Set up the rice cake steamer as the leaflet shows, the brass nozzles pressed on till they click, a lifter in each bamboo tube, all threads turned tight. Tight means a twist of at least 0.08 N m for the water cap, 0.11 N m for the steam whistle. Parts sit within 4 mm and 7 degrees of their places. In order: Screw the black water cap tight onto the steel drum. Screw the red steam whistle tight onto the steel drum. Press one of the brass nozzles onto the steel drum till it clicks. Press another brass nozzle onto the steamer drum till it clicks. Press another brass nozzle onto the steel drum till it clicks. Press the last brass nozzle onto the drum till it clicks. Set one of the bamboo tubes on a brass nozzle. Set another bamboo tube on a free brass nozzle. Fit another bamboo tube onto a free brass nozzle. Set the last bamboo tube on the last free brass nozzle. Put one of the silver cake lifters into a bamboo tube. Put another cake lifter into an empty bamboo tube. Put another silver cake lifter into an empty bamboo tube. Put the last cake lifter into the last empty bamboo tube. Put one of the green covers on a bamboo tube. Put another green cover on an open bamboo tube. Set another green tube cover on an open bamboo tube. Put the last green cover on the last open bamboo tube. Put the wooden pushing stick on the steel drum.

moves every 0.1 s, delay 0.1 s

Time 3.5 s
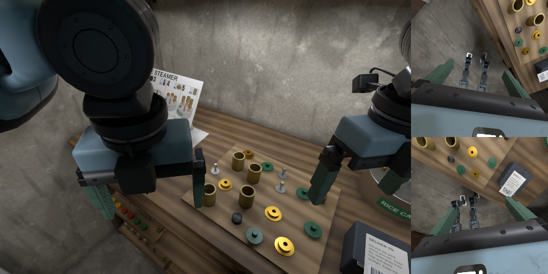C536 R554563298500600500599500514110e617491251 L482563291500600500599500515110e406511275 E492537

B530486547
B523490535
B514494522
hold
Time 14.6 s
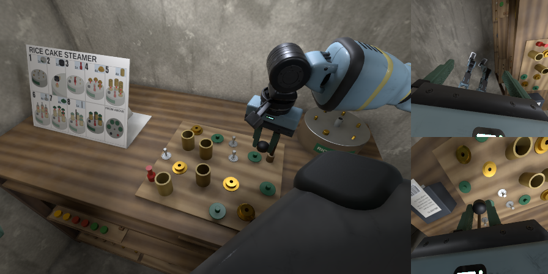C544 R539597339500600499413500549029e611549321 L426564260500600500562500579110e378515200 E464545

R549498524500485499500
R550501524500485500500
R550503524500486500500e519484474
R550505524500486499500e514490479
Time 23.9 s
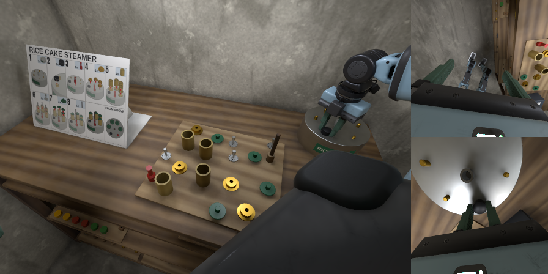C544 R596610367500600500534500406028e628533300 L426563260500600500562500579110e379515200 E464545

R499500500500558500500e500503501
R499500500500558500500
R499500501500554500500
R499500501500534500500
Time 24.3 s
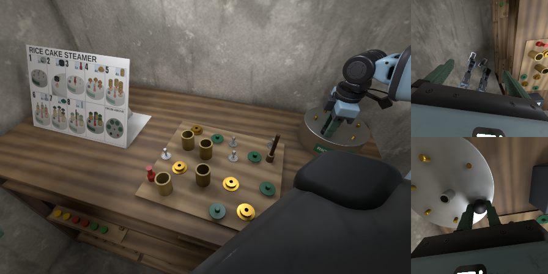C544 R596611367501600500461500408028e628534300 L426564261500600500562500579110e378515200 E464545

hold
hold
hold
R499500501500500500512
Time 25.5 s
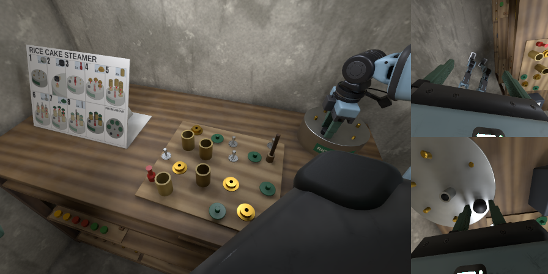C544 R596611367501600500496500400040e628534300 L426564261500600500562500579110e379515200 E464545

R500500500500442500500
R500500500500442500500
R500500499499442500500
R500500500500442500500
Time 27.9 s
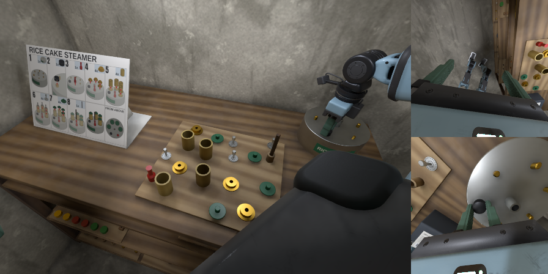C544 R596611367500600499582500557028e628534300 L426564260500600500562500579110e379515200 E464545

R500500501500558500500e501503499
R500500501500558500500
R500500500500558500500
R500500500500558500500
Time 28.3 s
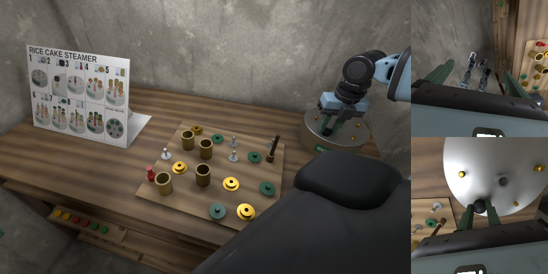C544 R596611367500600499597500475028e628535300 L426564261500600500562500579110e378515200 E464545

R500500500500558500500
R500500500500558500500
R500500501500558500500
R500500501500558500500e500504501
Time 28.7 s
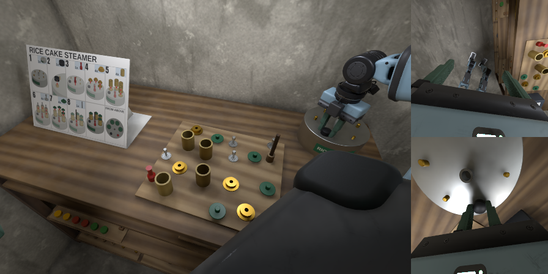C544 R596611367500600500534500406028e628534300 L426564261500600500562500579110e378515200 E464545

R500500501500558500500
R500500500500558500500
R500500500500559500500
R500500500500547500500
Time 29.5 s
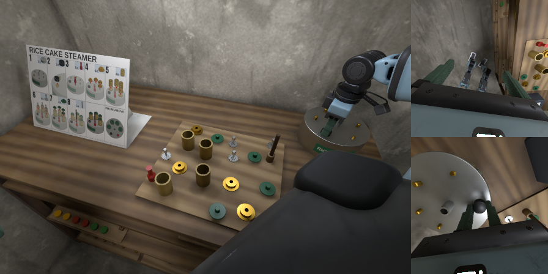C544 R596611367500600500436500423028e628534300 L426564261500600500562500579110e379515200 E464545

hold
hold
hold
R500499500
R500492500500495500500
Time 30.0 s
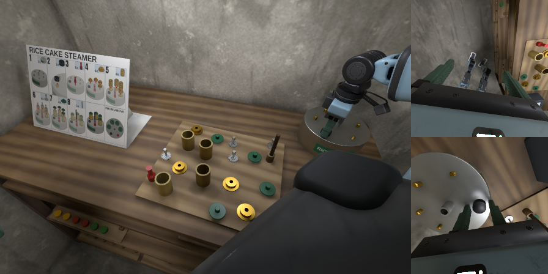C544 R596611367500600500435500424041e628534300 L426564261500600500562500579110e379515200 E464545

R499485500500489500500
R493478498500482500500
R485475496500477500500
R471477493500474500500
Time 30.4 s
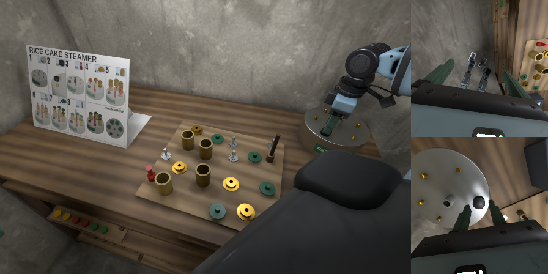C544 R595605366500600500448500415041e629533299 L426564261500600500562500579110e378515200 E464545

R459482491499474500500
R452488490499474500500
R449493489500475500500
R447497488500475500500
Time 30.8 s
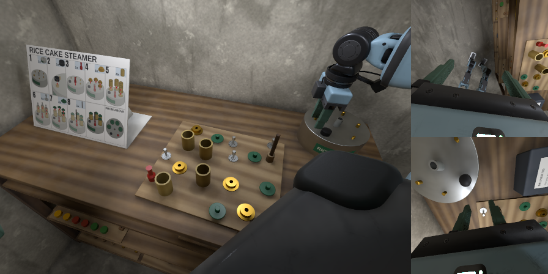C544 R579597363500600499484499401041e627535303 L426564261500600500562500579110e379515200 E464545

R447500488500474500500
R447502488500474500500
R447503488500475500500
R447504488500475500500e470523529
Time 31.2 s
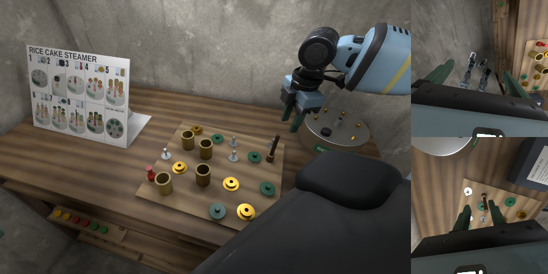C544 R556596358500600500523500403041e619544313 L426564261500600500562500579110e379515200 E464545

R447506489500475500500e467521528
R447506489500474500500
R448507488499474500500
R448508489500475500500
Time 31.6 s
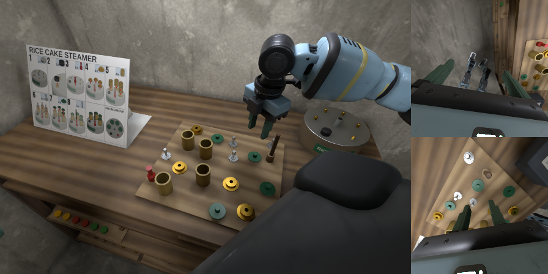C544 R533599353501600500558500418041e604554326 L426564261500600500562500579110e379515200 E464545

R448509489500475501500
R447509488500474501500
R448509488500474500500e452512515
R448510489500475500500e451509512
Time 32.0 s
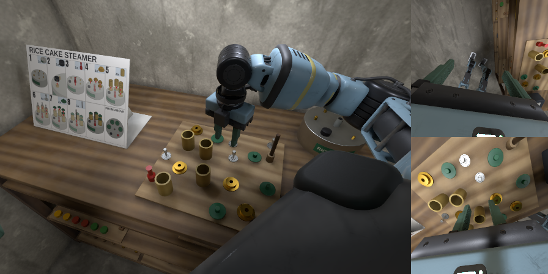C544 R510602347500600500584500446041e585562334 L426564261500600500562500579110e378515200 E464545

R448510489500475500500
R448511488500475501500
R448512488500474501500
R448512489500474500500
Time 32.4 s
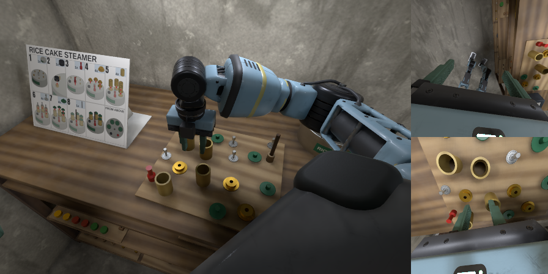C544 R488607342501600499598499482041e563566338 L426564260500600500562500579110e379515200 E464545

R449512489500475500500
R455511490500475501500
R463510492500475501500e466496495
R473508495501480501500e475496496
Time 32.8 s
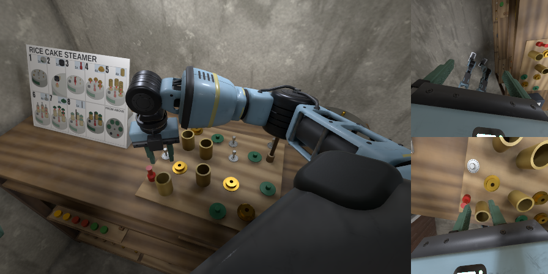C544 R466612337501600499598499520041e543568336 L427564260500600500562500579110e379515200 E464545

R482504497501486501500
R492503498500492500500
hold
hold
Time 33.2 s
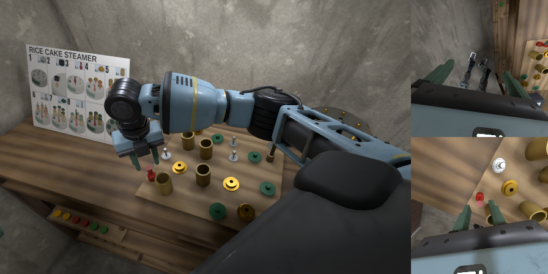C544 R458614336501600500591499542041e534567335 L427564260500600500562500579110e379515200 E464545

hold
R501505500
R501512499
R501519499
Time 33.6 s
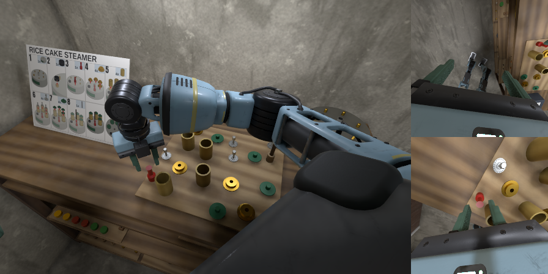C544 R458616336501600500591500542041e535567335 L426564260500600500562500579110e379515200 E464545

R500524500
R500525501
R500524500
R500518500
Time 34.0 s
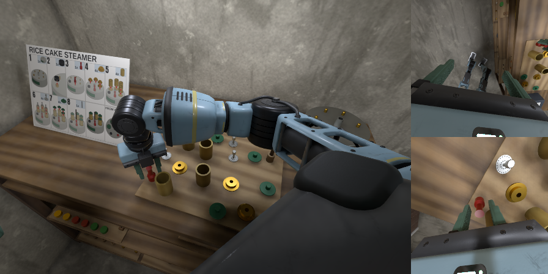C544 R458626336501600500591499542041e535572333 L427564260500600500562500579110e379515200 E464545

R500513500500500500474
hold
hold
hold
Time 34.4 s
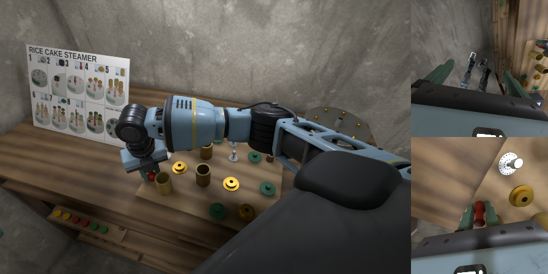C544 R458630336501600500591499542024e535574332 L426564260500600500562500579110e379515200 E464545

R500499500
R500492500500496500500
R500483500500490500500
R501473500500484500500
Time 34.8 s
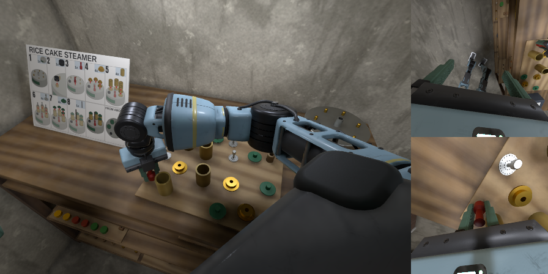C544 R458628335501600500589500546024e535574333 L426564260500600500562500579110e379515200 E464545

R504466500500481500500e504480508
R514463502500479500500
R525465504500478500500
R537470506500478500500
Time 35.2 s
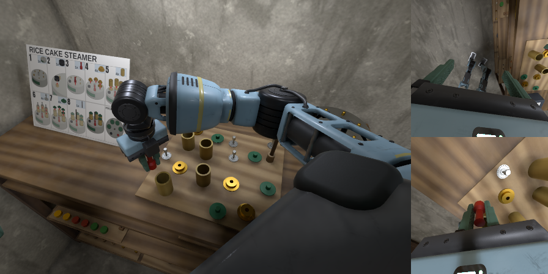C544 R464612336500600500569500572024e541565337 L427564260500600500562500579110e379515200 E464545

R545473507500478500500
R550478507500478499500
R552482508500478499500
R553486508499479499500
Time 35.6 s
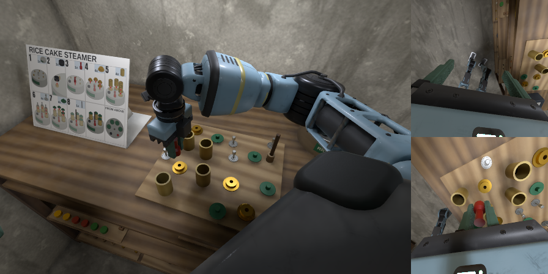C544 R481602339500600500545500589024e555561339 L426564260500600500562500579110e379515200 E464545

R554488508499479499500e553487495
R554490508500478500500e553486491
R554491509500478500500
R554494509500478499500
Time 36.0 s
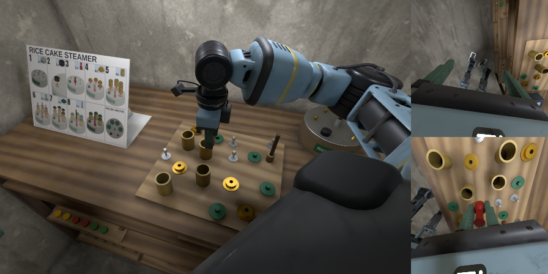C544 R508597343500600500510500599024e584555336 L426564261500600500562500579110e378515200 E464545

R554495509500478499500
R554496508500478499500
R554497508500478500500
R555498508500478500500
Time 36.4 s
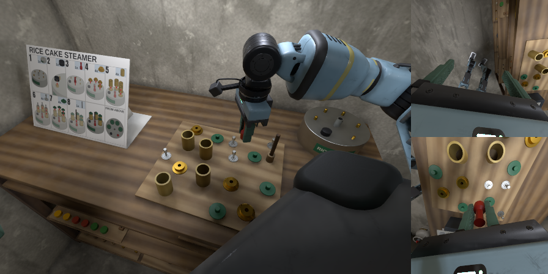C544 R531595347500600500478500597024e605550326 L426564261500600500562500579110e379515200 E464545

R555499509500478500500
R554500509500478499500
R554501509500478499500
R554503509500478500500
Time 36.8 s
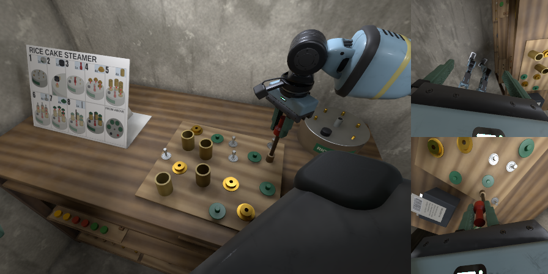C544 R552595351500600500451500587024e618544315 L426564261500600500562500579110e378515200 E464545

R554504509500478500500e525487466
R554505508500478499500e519489470
R554506509500478500500
R554508509500478500500
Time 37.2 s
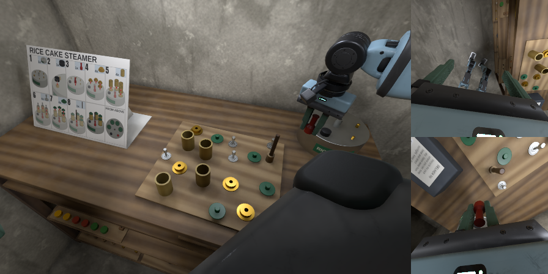C544 R575598355500600499426501567024e628538301 L426564261500600500562500579110e378515200 E464545

R554509509500478500500
R553509509501478499500
R552511508501477499500
R546512507500477500500
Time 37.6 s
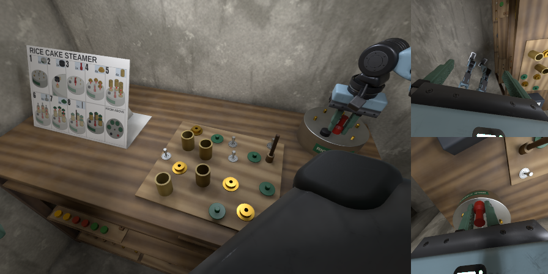C544 R602602359500600500407500536024e633533290 L426564261500600500562500579110e378515200 E464545

R539511507500479500500e502503495
R528508505500483499500
R517505503500487500500
R508503501500493500500
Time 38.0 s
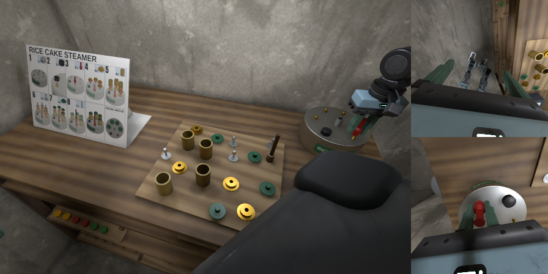C544 R615605361500600499401500511024e634534288 L426564260500600500562500579110e378515200 E464545

hold
R500500500
hold
hold
R500500500500499500500e501505499
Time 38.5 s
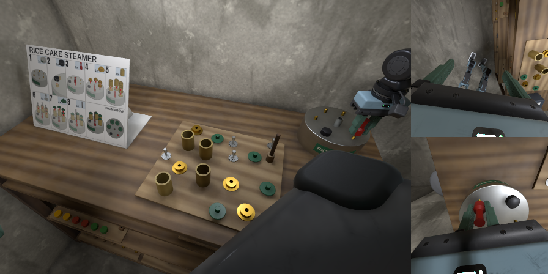C544 R615606361500600499400500509024e634534288 L426564261500600500562500579110e379515200 E464545

Re502508497
Re502511498
Re502512497
hold
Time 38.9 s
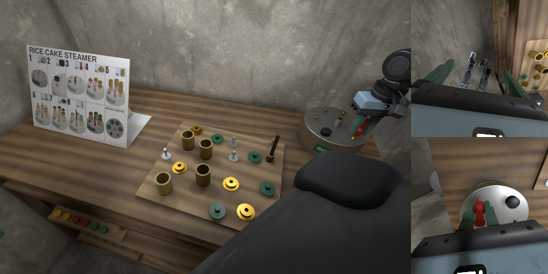C544 R615606361500600499400500508024e634537288 L426564261500600500562500579110e378515200 E464545

hold
hold
hold
R499504500
R499507500
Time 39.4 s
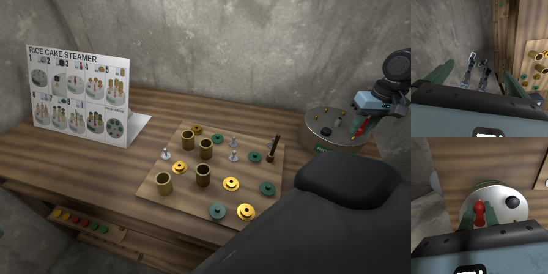C544 R615606361500600499400500508024e635538287 L426564261500600500562500579110e379515200 E464545

R499508500e500504501
R500508500
R500507500
R500507500500504501500
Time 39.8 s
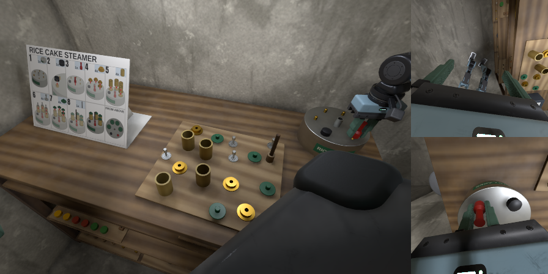C544 R615609361500600499400500508024e635540288 L426564261500600500562500579110e379515200 E464545

R500503500500524500500
R500501501500545500500
R500501501500555500500e500501500
R500501501500557500500
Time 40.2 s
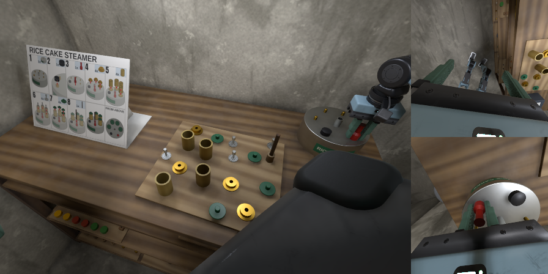C544 R615610361500600499409500541024e634539288 L426564261500600500562500579110e379515200 E464545

R500501501500558500500
R500501501500558500500e500500500
R500501501500557500500
R500501501500557500500
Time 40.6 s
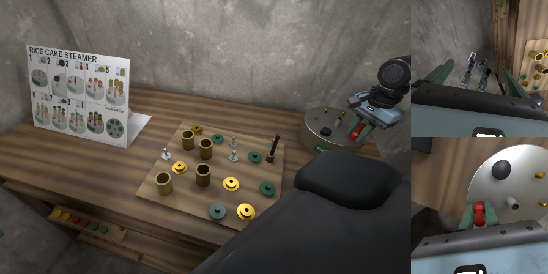C544 R615610361500600499471501596024e635539288 L426564261500600500562500579110e379515200 E464545

R500501501500557500500e500499500
R500501501499557500500
R500501501499557500500
R500501501499557500500e500502500
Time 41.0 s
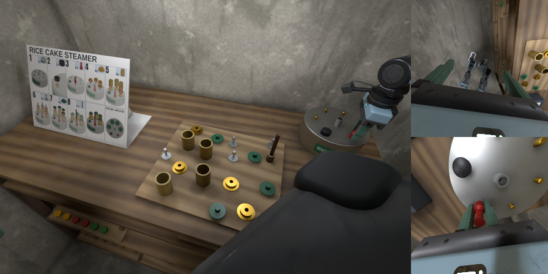C544 R615610361500600500561500579024e634538288 L426564261500600500562500579110e379515200 E464545

R500501501499558500500
R500501500500558500500
R500501500500557500500
R500501500499557500500e500501500
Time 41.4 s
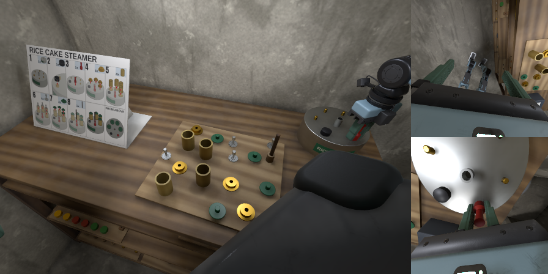C544 R615610361500600500600500506024e634538288 L426564261500600500562500579110e379515200 E464545

R500501500500557500500
R500501500500557500500
R500501500500557500500
R500501500500557500500e500501500
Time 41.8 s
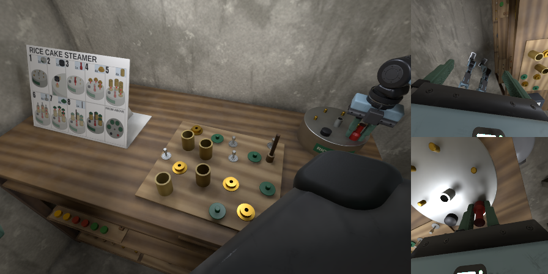C544 R615611361500600500570499429024e634537288 L426564261500600500562500579110e379515200 E464545

R500501500500558500500
R500501500500558500500
R500501500500557500500e500500500
R500501500500557500500
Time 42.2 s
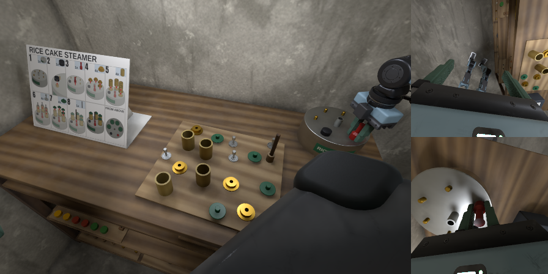C544 R615610361500600500503500400024e634537288 L426564260500600500562500579110e379515200 E464545

R500501500500557501500
R500501500500553501500e500500501
R500501500500534500500
hold
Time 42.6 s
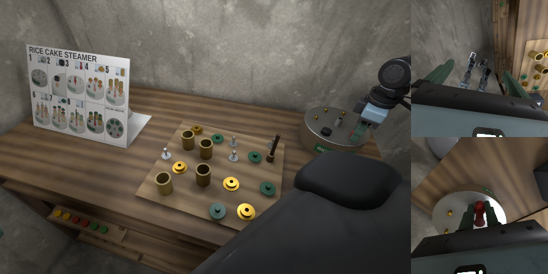C544 R615611361500600500424500435024e634537288 L426564261500600500562500579110e379515200 E464545

R500501500499502500500
hold
hold
R500501500500500500511
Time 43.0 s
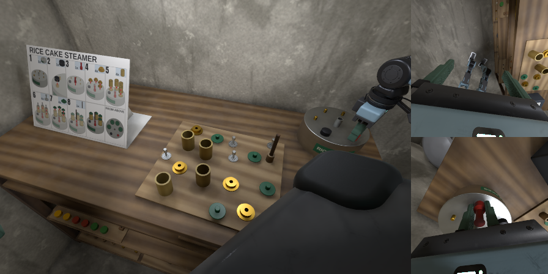C544 R615611361500600499421500439024e634537288 L426564261500600500562500579110e379515200 E464545

hold
hold
hold
R500500500500496500500
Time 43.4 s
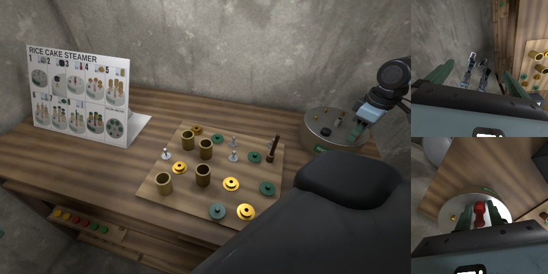C544 R615611361500600500421500439035e634537288 L426564261500600500562500579110e378515200 E464545

R500500501500476500500
R500500501500454500500
R500500500500444501500e500504501
R500500500500443501500
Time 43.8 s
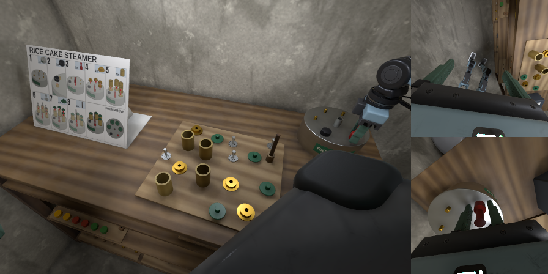C544 R615611361500600499466499406035e634538288 L426564261500600500562500579110e379515200 E464545

R500500500500443500500
R500499500500442500500
R500500500500442500500e500501500
R500500500501442500500
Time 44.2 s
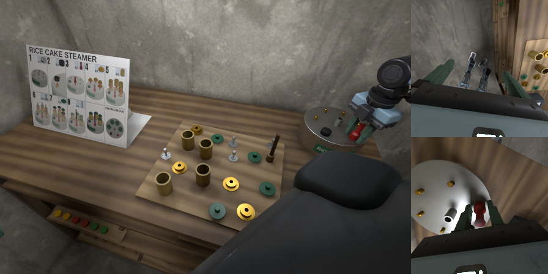C544 R615611361500600499539499408035e634537289 L426564261500600500562500579110e379515200 E464545

R500500500501442500500e501502498
R500500500500443500500
R500500500500443500500
R500500500500442500500e500502500
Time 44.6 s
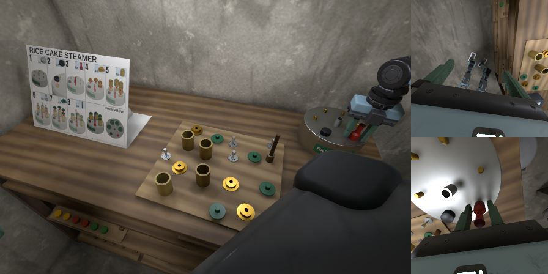C544 R615611361500600499595500469035e634538288 L426564261500600500562500579110e378515200 E464545

R500500500500442500500
R500500500500443500500
R500500500500443500500e500503501
R500500500500442500500
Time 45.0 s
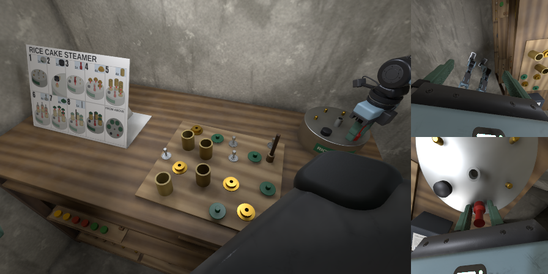C544 R615611361500600499580501560035e634539288 L426564261500600500562500579110e379515200 E464545

R500500500500442500500
R500500500500442500500
R500500500500442500500e500501500
R500500500501443500500
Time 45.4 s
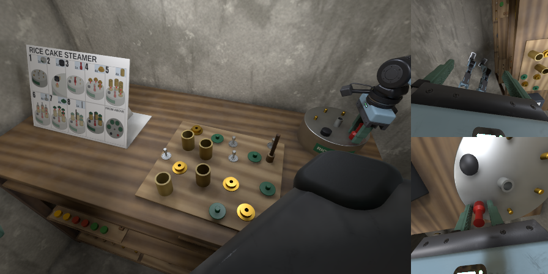C544 R615611361500600499517501599035e634538288 L426564261500600500562500579110e379515200 E464545

R500500500501443501500
R500500500500446500480e501503498
R500500500500466500500
R500500500500488500500
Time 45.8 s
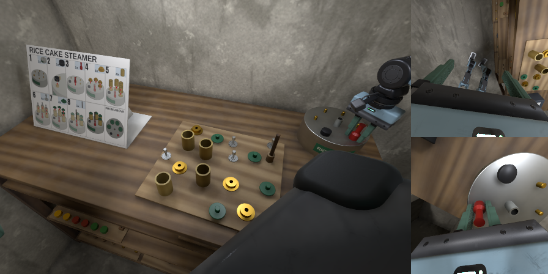C544 R615611361500600499442501581025e634539288 L426564261500600500562500579110e378515200 E464545

R500500500500498500500
R500500500500504500500
R500500500500524500500
R500500500500545500500
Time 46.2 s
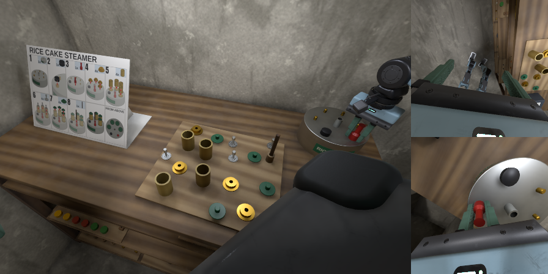C544 R615611361500600499443501582024e634540288 L426564261500600500562500579110e378515200 E464545

R500500500500556500500
R500500500500558500500e500501500
R500500501499557500500
R500500501499557500500
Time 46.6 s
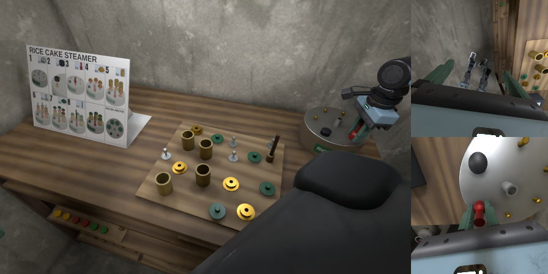C544 R615611361500600500521500598024e634539288 L426564261500600500562500579110e379515200 E464545

R500500501500558500500e500500500
R500500501500558500500
R500500501499558500500
R500500501499558500500e500501500
